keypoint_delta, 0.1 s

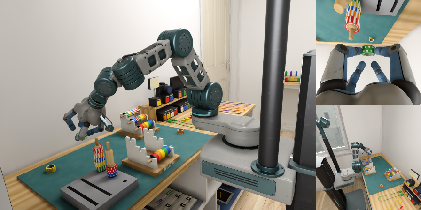R -314 280 770, -59 72 38, -81 -50 -31, 40, tips 0 -34 157, 35 0 157, 0 24 154, -25 0 153. Base. Camera 1294, -2 26 97, 100 7 0

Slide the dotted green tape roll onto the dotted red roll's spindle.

R549488488495494500518510512t500506498i489500497m500500500r500500500 B500500500
